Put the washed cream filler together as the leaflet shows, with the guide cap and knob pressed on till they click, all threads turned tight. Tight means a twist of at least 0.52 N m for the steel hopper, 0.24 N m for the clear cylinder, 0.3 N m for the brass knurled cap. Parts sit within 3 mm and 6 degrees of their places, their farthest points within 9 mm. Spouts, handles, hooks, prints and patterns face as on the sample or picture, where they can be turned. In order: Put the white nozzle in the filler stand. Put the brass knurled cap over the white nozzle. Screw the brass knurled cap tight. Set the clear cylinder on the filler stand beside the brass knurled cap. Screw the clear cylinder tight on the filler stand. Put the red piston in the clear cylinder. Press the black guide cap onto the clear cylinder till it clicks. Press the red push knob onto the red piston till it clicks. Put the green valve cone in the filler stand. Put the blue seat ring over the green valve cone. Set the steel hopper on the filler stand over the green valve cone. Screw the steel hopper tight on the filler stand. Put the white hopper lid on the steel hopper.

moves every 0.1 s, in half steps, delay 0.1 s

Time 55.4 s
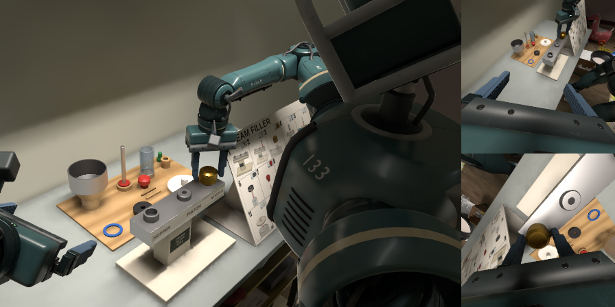C531 R496637450499600499413499452054e552577501 L444595353509556583593524474110e486609267

R499500498502390499500
R499500498500388500500
R500500500499388498500
R501500502499398498496
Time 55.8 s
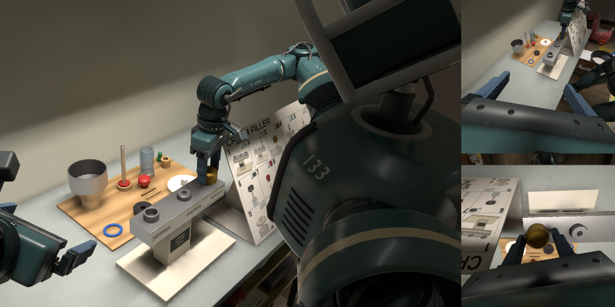C531 R496637450500600499475499403054e551578501 L444595353509556583593524474110e486609267

R500500500500414500500
R500500500500442500496
R500500500500474500496
hold
